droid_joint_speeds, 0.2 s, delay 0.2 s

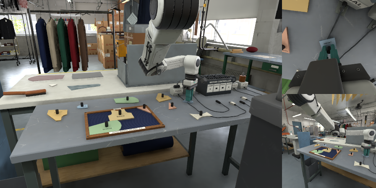R joints 6 53 69 63 -49 -89 -92, 747 -377 883, 0 0 -100, 49 -87 0, 13. Torso joints 546. Base. Camera -170 281 1295, 88 -33 -33, -35 -94 1

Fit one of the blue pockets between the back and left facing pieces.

[-0.47, 0.01, 0.09, 0.68, -0.07, -0.37, 0.10, 1.00, 0.000, 0.000, 0.000, 0.00]
